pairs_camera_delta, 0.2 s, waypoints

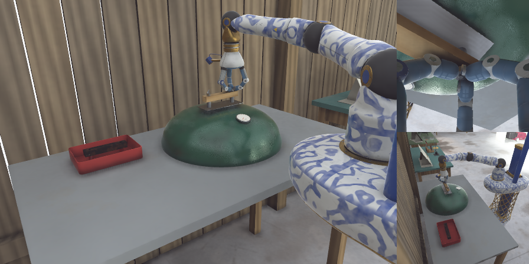R 130 -159 1215, 5 94 35, 79 -25 55, 9, tips 0 -14 131, 10 6 130, -9 9 131. Base. Camera 481, -3 -93 -36

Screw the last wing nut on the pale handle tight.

position x=+0 y=+0 z=-1 rotation rx=+1.6 ry=+25.3 rz=+9.5 grip=-9 thumb thumb_x=+0 thumb_y=+4 thumb_z=-2 index index_x=-3 index_y=-2 index_z=-1 middle middle_x=+3 middle_y=-6 middle_z=-3 | base forward=+0 left=+0 turn_left=+0.0
